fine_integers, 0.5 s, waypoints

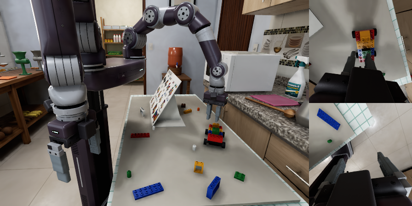R 206 -414 985, 0 0 -100, 0 -100 0, 94. L 507 97 931, 1 0 -100, 96 -29 1, 30. Base. Camera 490 -665 1262, -32 88 -34, 94 35 1
20627,-41350,98549,-31408,-9,-61,9400,50702,9680,93143,25199,18690,154,2956,0,0,0

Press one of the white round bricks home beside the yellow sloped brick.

20666,-41391,98511,-31414,-10,-66,9400,46573,989,88380,30032,9092,27,2955,10,0,0
